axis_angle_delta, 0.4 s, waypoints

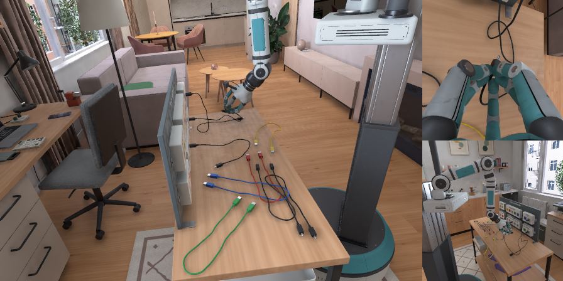R 534 171 931, 65 6 -76, -15 -97 -21, 10, tips 0 -13 146, 11 -4 145, 7 10 145, -7 12 146, -12 -6 146. Base. Camera 21 1221 1410, 45 -75 -48, -88 -47 -9

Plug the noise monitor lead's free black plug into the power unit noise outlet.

position: -1.0 9.6 -1.5; rotation: 0.00 -0.07 1.00 14.9; gripper: 0.0; thumb: 0.0 0.0 -0.1; index: -0.1 0.1 -0.1; middle: -0.1 -0.1 -0.1; ring: 0.1 -0.3 -0.2; little: 0.3 0.3 -0.2
